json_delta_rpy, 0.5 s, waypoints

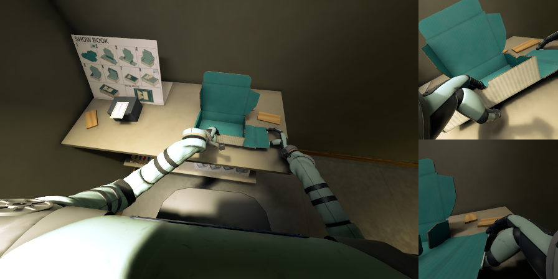R 469 -229 17, 42 75 -51, 90 -41 14, 50, tips 15 8 105, 16 70 105, 3 71 105. L 399 4 50, -2 -34 -94, -100 0 2, 29, tips 13 -20 105, 18 -59 106, 3 -65 104. Base. Head 6 56. Camera 107 6 603, 47 5 -88, 10 -100 -1

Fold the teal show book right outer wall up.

{"right": {"position": {"x": 1.1, "y": -0.5, "z": -1.5}, "rotation": {"roll": -0.1, "pitch": 1.0, "yaw": -0.5}, "grip": 0.50, "thumb": {"thumb_x": -1.9, "thumb_y": 6.0, "thumb_z": -0.1}, "index": {"index_x": 1.6, "index_y": -3.5, "index_z": 0.1}, "middle": {"middle_x": 0.0, "middle_y": -1.8, "middle_z": 0.0}}, "left": {"position": {"x": 0.3, "y": 0.1, "z": -2.1}, "rotation": {"roll": 0.1, "pitch": 0.1, "yaw": 0.0}, "grip": 0.35, "thumb": {"thumb_x": 0.0, "thumb_y": -0.1, "thumb_z": 0.0}, "index": {"index_x": -0.1, "index_y": 0.1, "index_z": 0.0}, "middle": {"middle_x": -0.5, "middle_y": 3.2, "middle_z": 2.5}}, "base": {"forward": 0.2, "left": -0.1, "turn_left": 0.0}}
